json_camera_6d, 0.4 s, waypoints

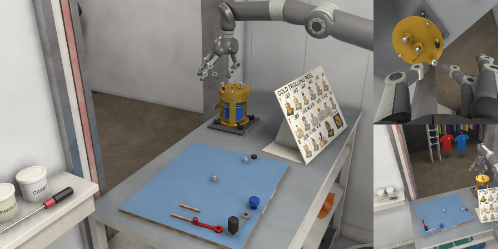R 163 -228 1642, -5 86 50, -98 6 -19, 27, tips 0 -28 174, 30 101 174, 0 22 177, -30 100 174. Base. Camera 1522, -4 -91 -41
{"arm": {"position": [0.163, -0.228, 1.642], "rotation": [0.192, 0.502, -0.843, -0.980, 0.058, -0.189], "gripper": 0.027, "thumb": [0.000, -0.028, 0.174], "index": [0.030, 0.101, 0.174], "middle": [0.000, 0.022, 0.177], "ring": [-0.030, 0.100, 0.174]}, "base": [0.000, 0.000, 0.000]}

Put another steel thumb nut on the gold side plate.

{"arm": {"position": [0.149, -0.161, 1.526], "rotation": [0.591, 0.373, -0.715, -0.806, 0.235, -0.544], "gripper": 0.029, "thumb": [0.000, -0.027, 0.175], "index": [0.030, 0.124, 0.158], "middle": [0.000, 0.026, 0.178], "ring": [-0.030, 0.124, 0.157]}, "base": [0.000, 0.000, 0.000]}
